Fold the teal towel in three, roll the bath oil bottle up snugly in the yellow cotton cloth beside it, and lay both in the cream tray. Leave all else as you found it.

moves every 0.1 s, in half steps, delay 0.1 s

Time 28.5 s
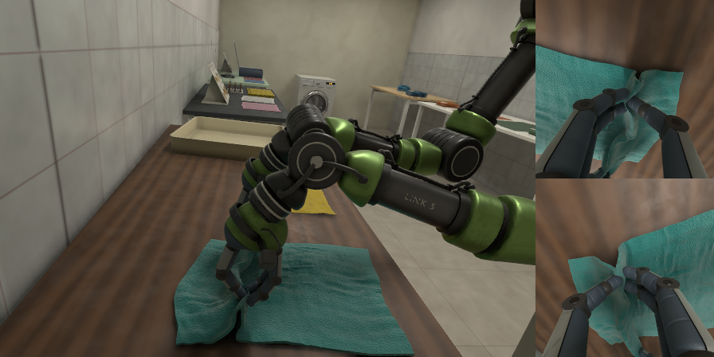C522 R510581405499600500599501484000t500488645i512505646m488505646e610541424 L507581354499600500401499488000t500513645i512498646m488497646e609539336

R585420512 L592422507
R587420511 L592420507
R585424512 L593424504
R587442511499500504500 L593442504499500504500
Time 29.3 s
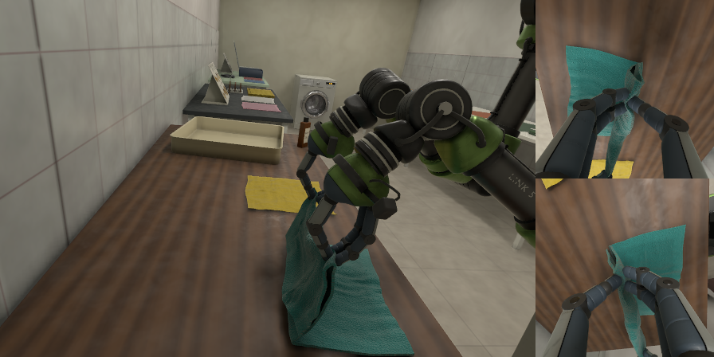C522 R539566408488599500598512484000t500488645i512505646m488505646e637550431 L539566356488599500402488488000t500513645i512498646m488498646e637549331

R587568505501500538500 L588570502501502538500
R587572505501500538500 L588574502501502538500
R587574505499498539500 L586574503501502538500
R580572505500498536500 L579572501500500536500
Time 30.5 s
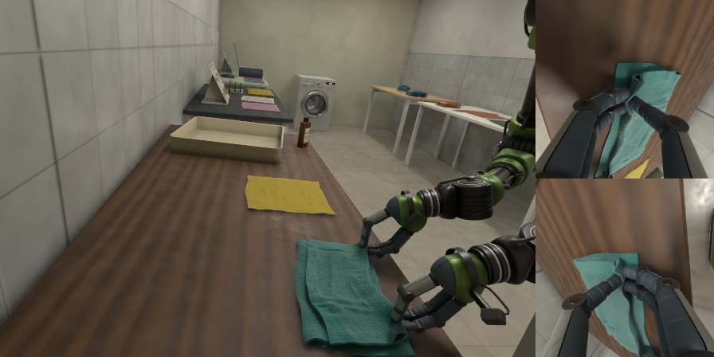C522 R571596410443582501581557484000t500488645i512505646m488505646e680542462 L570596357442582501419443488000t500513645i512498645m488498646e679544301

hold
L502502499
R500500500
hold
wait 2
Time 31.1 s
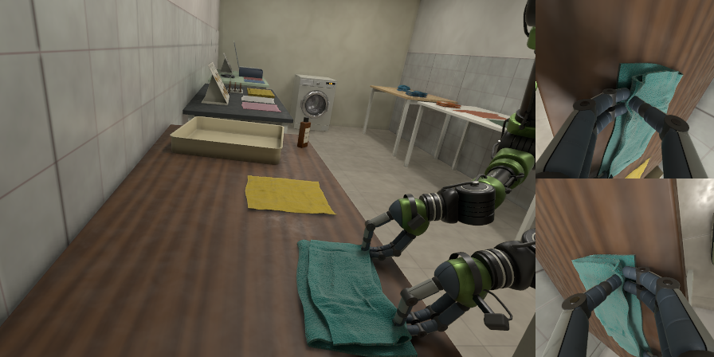C522 R571596410442582501581557484000t500488645i512505646m488505646e680541463 L571596357442582502419443488000t500513645i512498645m488498646e679543300

L500500500
R500500500
hold
L500500500
R500500500
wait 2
R500498500t500514494i500490496m500491496 L500498500t500487494i500508496m500508496
R500496500t500506497i500499498m500500498 L500496500t500494497i500499499m500499499
R500494500t500495500i500510500m500511500 L500494500t500504500i500487501m500487501
R502492499t500491501i500514501m500515501 L502492499t500508501i500482501m500483501
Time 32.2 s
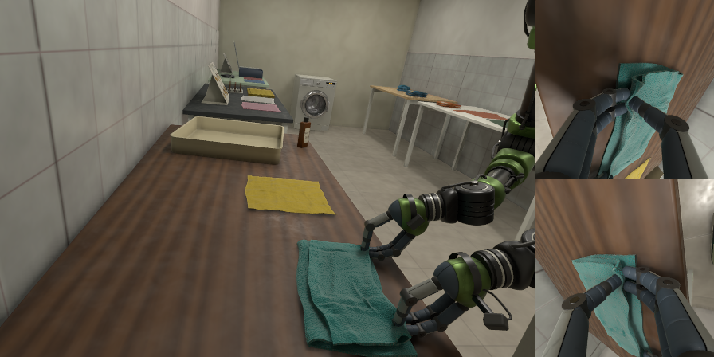C522 R571596410442582501581557484002t500488644i512508646m488508646e680541463 L571596357442582502419443488001t500513644i512495645m488495646e679544300

R504492501t500489501i500514501m500515501 L506492500t500510501i500482501m500483501
R508490499t500493501i500508501m500508501 L509490501t500506501i500490501m500490501
R517484500501500497500t500498500 L515484501499500498500t500502500i500497500m500496500
R521472499501500496500i500501500 L521472499499500496500
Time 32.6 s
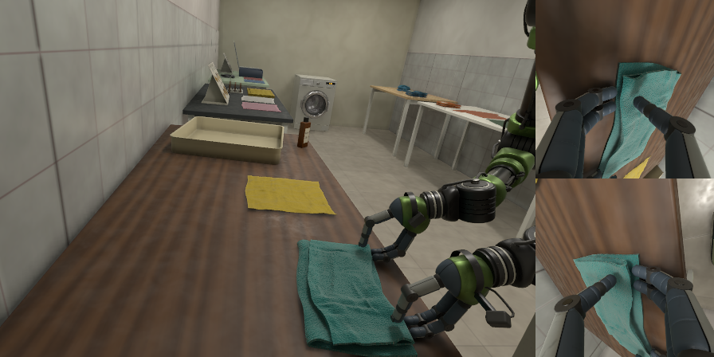C522 R572594410442582501581557484025t500479646i512520647m488520647e680541464 L572595357442582502419443488025t500521645i512479647m488480647e679543299

R522450501500500489500 L521450499500500489500
R518430502499502485500m500499500 L516430498500498483500
R508420510496506484500 L508422497499498481500
R501426521494512489500 L500426494499498481500
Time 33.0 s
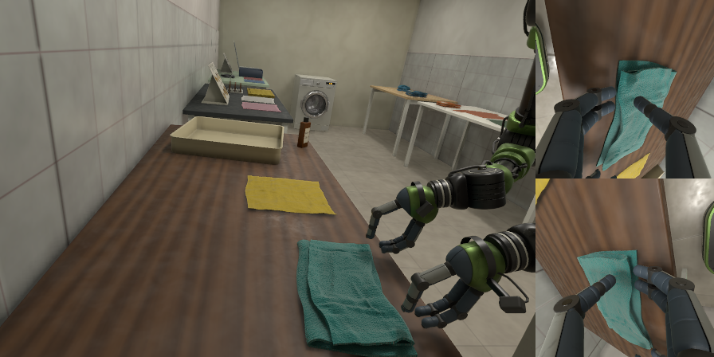C522 R576584410449586501585551483024t500479645i512520647m488520647e681540466 L575584356449586501414450487024t500521645i512480646m488480647e680542298

R493446539489522500500 L492446490500496483500
R489468551486530509500 L486466486502496487500
R484484561482534515500 L483482483501494491500
R483488566483536519500 L481488482502494493500
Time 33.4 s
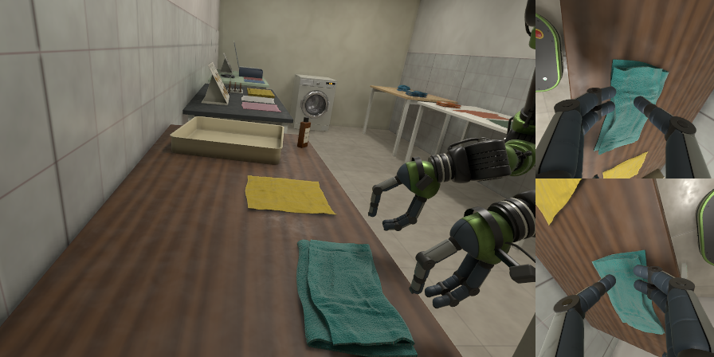C522 R574576418447585502579551466024t500479645i512520647m488520647e686539463 L573577354457590500411458485024t500521645i512480646m488480647e680544303

R483490566482538521500 L481490483501494496500
R483492566484538521500 L481490483501494496500
R483492564484538521500 L481490482502492493500
R483492564483538519500 L481490482502492493500
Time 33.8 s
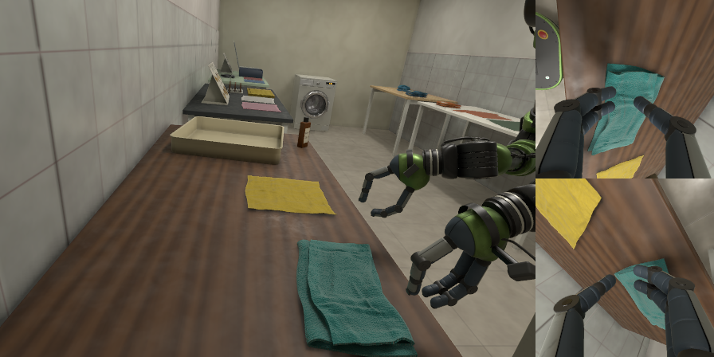C522 R571575428439579506565554447024t500479645i512520647m488520647e691538459 L570575352460592499410460482024t500521645i512480646m488480647e678545308

R483492564482538519500 L481490482502494493500
R483492564482538521500 L482490481500494494500
R483490564484538521500 L481490482502494495500
R483490564484540521500 L481490482502494495500
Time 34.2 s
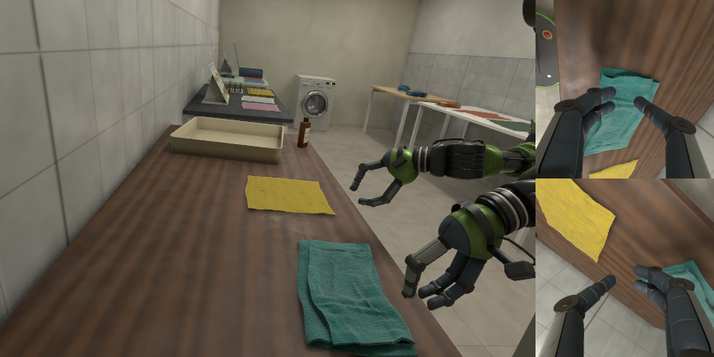C522 R568573440432572512544554428024t500479645i512520647m488520647e693538453 L567574348464593499409465478024t500521645i512480646m488480647e676547312

R481490564483538519500 L481490482502494493500
R481492564482538519500 L481490482500492494500
R483492564482538519500 L481492483500492494500
R483492564484538521500 L481490483500492494500
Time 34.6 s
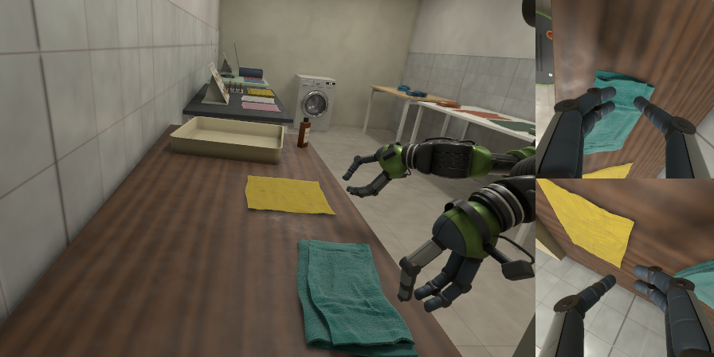C522 R564571453427565522516548414024t500479645i512520647m488520647e691541445 L563572345468595498409469473024t500521645i512480646m488480647e672548316

R483490564484538521500 L482490481502494493500
R483490564483538519500 L482490481502494493500
R483490564482538519500 L482492481502494495500
R483492564483540519500 L481490483501494496500
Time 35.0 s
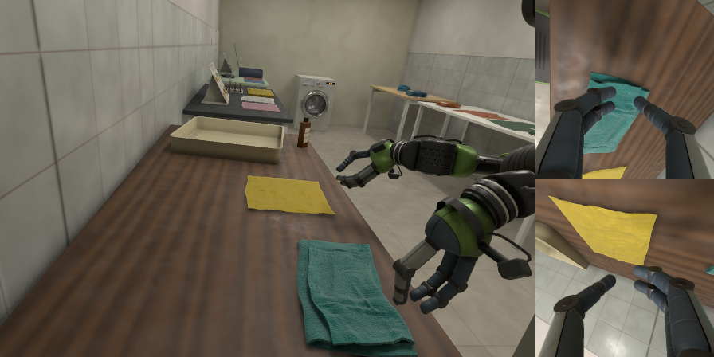C522 R560570465426559533490538408024t500479645i512520647m488520647e686544439 L560570342472596498409473470024t500521645i512480646m488480647e668549319

R483490566483538519500 L481490482500492494500
R484490567483538519500 L478488480502492493500
R490492578483536519500 L473486474503490490500
R497494592483536519500 L464482466502488489500
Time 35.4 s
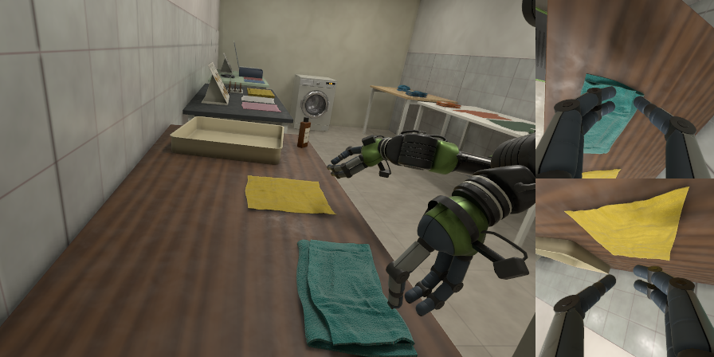C522 R557568477428554544465526410024t500479645i512520647m488520647e678547435 L556569338476597498409477465024t500521645i512480646m488480647e662550322

R506498611485534516500 L455478457503486484500
R514498625487532516500 L448474451502482482500
R518498632487530516500 L442472447504480482500
R521498635487530516500 L442472445504480482500
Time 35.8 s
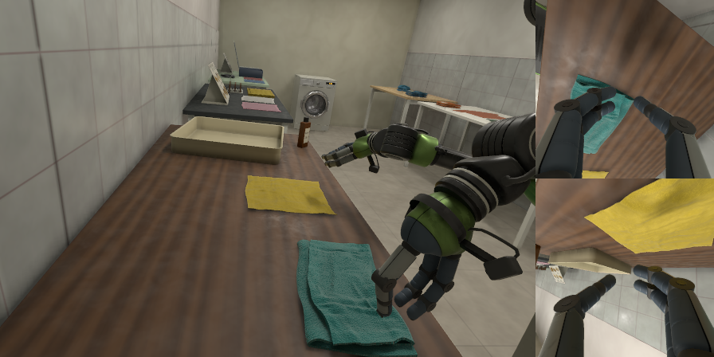C522 R558568495432552551448515416024t500479645i512520647m488520647e670548429 L548565331485599498411486457024t500521645i512480646m488480647e646551326

R522500630488528515500 L443472444504480482500
R521498622490528514500 L449472448504482482500
R518500598491522512500 L460478459503486486500
R512498568494516506500 L473484472501490491500
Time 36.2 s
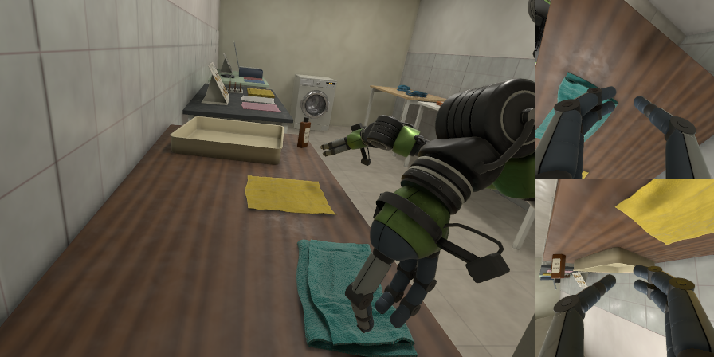C522 R562568520437550559433503426024t500479645i512520647m488520647e659550430 L538560321498600500416498446024t500521645i512480646m488480647e629548326

R509498537 L486490484501494496500
R505498515498504501500
hold
hold
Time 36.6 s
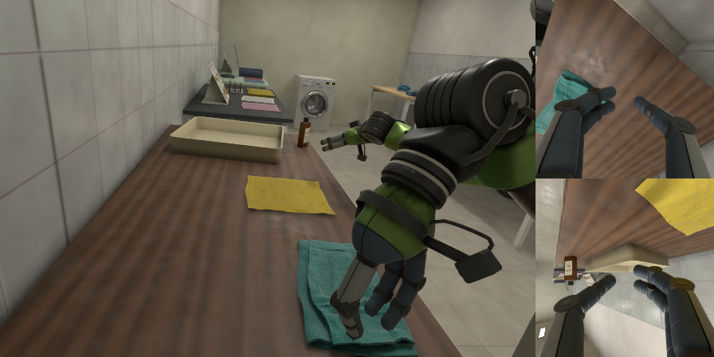C522 R563568525438550560430500428024t500479645i512520647m488520647e657550431 L536559319500600500417500444024t500521645i512480646m488480647e625547326

hold
hold
hold
B500498500
B499491500
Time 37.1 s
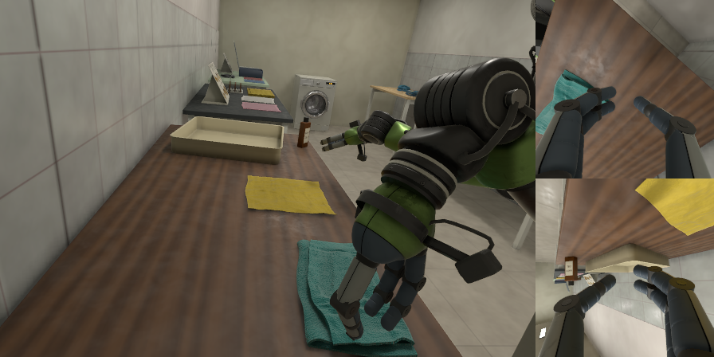C522 R563568525438550561430500428024t500479645i512520647m488520647e657550431 L536559319500600500417500444024t500521645i512480646m488480647e625547326

B497481501
B496471501
B494462501
B493453502
